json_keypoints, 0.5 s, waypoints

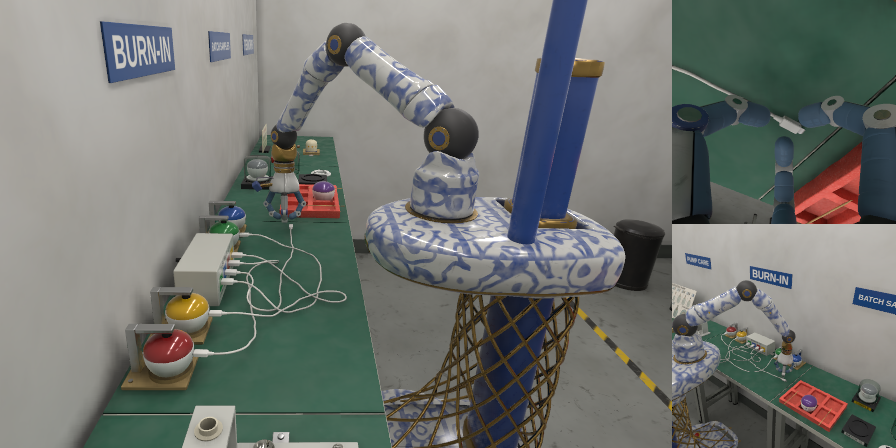R 431 -325 32, -1 7 -100, 5 -100 -7, 28, tips 0 -22 133, 19 12 132, -19 11 132. Base. Camera 349 953 535, -5 -93 -37, -100 4 4
{"arm": {"points": [432.3, -333.4, 151.6, 429.7, -300.9, 33.6, 432.0, -349.2, 30.2], "thumb": [0.0, -21.9, 132.7], "index": [19.3, 11.5, 132.1], "middle": [-19.3, 11.3, 132.4]}, "base": [0.0, 0.0, 0.000]}

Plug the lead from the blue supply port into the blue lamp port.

{"arm": {"points": [426.3, -339.8, 137.5, 426.5, -307.6, 19.2, 426.6, -357.2, 16.2], "thumb": [0.0, -21.8, 132.7], "index": [19.7, 10.9, 132.1], "middle": [-19.4, 11.3, 132.3]}, "base": [0.3, 0.0, 0.000]}
